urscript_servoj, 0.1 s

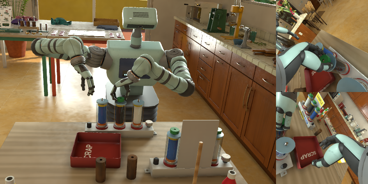R joints 89 92 -55 113 120 -76 38, 517 -263 1050, 0 1 -100, 87 50 0, 48, tips 13 9 104, 20 70 105, 5 69 106. L joints 86 18 -39 88 115 -105 15, 461 -109 990, 0 0 -100, 11 99 0, 30, tips 22 -19 104, 20 -61 105, 4 -61 105. Torso joints 173. Base. Camera 1698 -222 1518, -92 14 -37, 13 99 7
servoj([1.5596, 1.6042, -0.9636, 1.9697, 2.0882, -1.3263, 0.6686]) # right
rq_move(102) # right
set_thumb([0.013, 0.009, 0.104]) # right
set_index([0.020, 0.070, 0.105]) # right
set_middle([0.005, 0.069, 0.106]) # right
servoj([1.5080, 0.3170, -0.6758, 1.5402, 2.0157, -1.8279, 0.2686]) # left
rq_move(161) # left
set_thumb([0.022, -0.019, 0.104]) # left
set_index([0.020, -0.061, 0.105]) # left
set_middle([0.004, -0.061, 0.105]) # left
set_torso([0.173])
set_base([0.000, 0.000, 0.0000])

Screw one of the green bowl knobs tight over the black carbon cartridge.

set_middle([0.005, 0.070, 0.106]) # right
servoj([1.5081, 0.3166, -0.6755, 1.5390, 2.0183, -1.8293, 0.2659]) # left
rq_move(114) # left
set_thumb([0.017, -0.009, 0.104]) # left
set_index([0.020, -0.069, 0.105]) # left
set_middle([0.004, -0.070, 0.105]) # left
set_base([0.000, 0.000, -0.0004])
